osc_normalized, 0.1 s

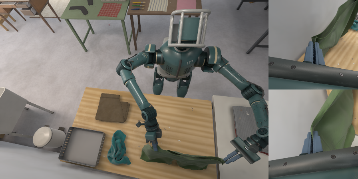R 680 -113 1228, 70 25 -67, -71 20 -67, 3. L 685 236 1236, 59 -62 -51, -80 -52 -30, 3. Base. Camera 715 -135 2035, -41 -17 -90, -15 98 -11

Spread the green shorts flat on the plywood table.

[-0.062, 0.001, -0.070, -0.022, 0.005, 0.021, 1.00, -0.062, 0.000, -0.074, 0.041, -0.028, -0.066, 1.00, 0.000, 0.000, 0.000]
